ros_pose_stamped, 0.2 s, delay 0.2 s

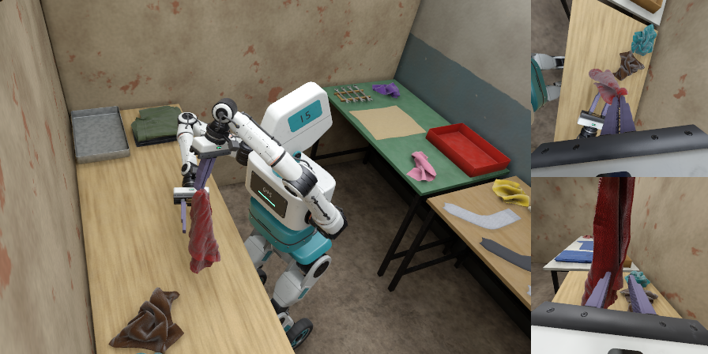R 444 -53 1056, 52 83 -18, 85 -53 1, 40. L 433 -23 1282, 32 -1 -95, 94 8 32, 4. Base. Camera 939 748 2134, -54 -53 -66, -76 64 11
right_pose: {position: {x: 0.4440, y: -0.0527, z: 1.0558}, orientation: {x: -0.671, y: -0.375, z: -0.560, w: 0.309}}
right_gripper: {position: 0.0404}
left_pose: {position: {x: 0.4335, y: -0.0225, z: 1.2816}, orientation: {x: 0.669, y: 0.726, z: 0.106, w: 0.122}}
left_gripper: {position: 0.0036}
base: {forward: 0.0000, left: 0.0000, turn_left: 0.000}

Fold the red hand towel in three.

right_pose: {position: {x: 0.4442, y: -0.0517, z: 1.0557}, orientation: {x: -0.669, y: -0.377, z: -0.562, w: 0.307}}
right_gripper: {position: 0.0252}
left_pose: {position: {x: 0.4335, y: -0.0224, z: 1.2818}, orientation: {x: 0.668, y: 0.726, z: 0.106, w: 0.122}}
left_gripper: {position: 0.0000}
base: {forward: -0.0001, left: 0.0000, turn_left: 0.000}
